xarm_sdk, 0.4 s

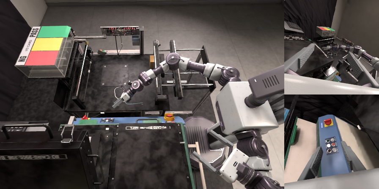R 808 -143 221, 77 46 -44, 0 -70 -72, 56. L 361 211 636, 69 -71 -17, -72 -69 -1, 104. Camera 604 317 1264, 0 -46 -89, -100 2 -1
right.set_servo_cartesian([808.4, -143.2, 221.2, -121.7, -32.4, -41.0])
right.set_gripper_position(460)
left.set_servo_cartesian([361.1, 211.1, 635.9, -175.4, -80.0, -50.5])
left.set_gripper_position(850)

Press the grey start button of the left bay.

right.set_servo_cartesian([797.0, -162.2, 239.2, -121.6, -31.9, -40.8])
right.set_gripper_position(848)
left.set_servo_cartesian([361.0, 210.4, 636.0, -175.1, -80.0, -50.8])
